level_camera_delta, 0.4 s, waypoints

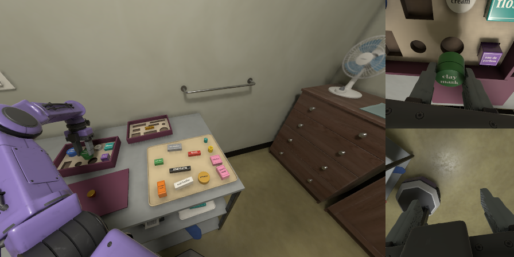R 605 292 127, 0 100 0, 92 0 -40, 94. L -533 504 412, 3 93 -37, 100 0 9, 42. Base. Camera 596, 0 64 76, 100 0 0

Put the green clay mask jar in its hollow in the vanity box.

R500500500 L499538501500500500495 B500500500
